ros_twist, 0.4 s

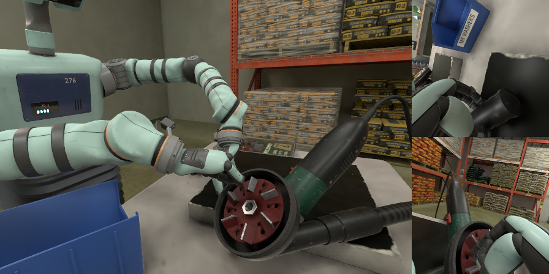R 702 28 880, 27 60 -75, 95 -3 32, 0, tips 18 37 67, 14 41 105, 5 37 63. L 660 110 800, 41 12 -91, 10 98 18, 24, tips 2 -21 103, 19 -54 104, 2 -62 105. Camera 857 -287 1066, -54 79 -27, 83 56 -3

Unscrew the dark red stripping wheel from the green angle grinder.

right_twist: {linear: {x: 0.000, y: 0.000, z: 0.000}, angular: {x: 0.00, y: 0.00, z: 0.00}}
right_gripper: {position: 0.000}
right_thumb: {thumb_x: 0.000, thumb_y: 0.000, thumb_z: 0.000}
right_index: {index_x: 0.000, index_y: 0.003, index_z: 0.001}
right_middle: {middle_x: 0.000, middle_y: 0.000, middle_z: 0.000}
left_twist: {linear: {x: -0.002, y: -0.013, z: 0.000}, angular: {x: -0.01, y: -0.01, z: 0.04}}
left_gripper: {position: 0.010}
left_thumb: {thumb_x: 0.000, thumb_y: 0.000, thumb_z: 0.000}
left_index: {index_x: 0.000, index_y: -0.002, index_z: 0.003}
left_middle: {middle_x: 0.000, middle_y: 0.000, middle_z: 0.000}
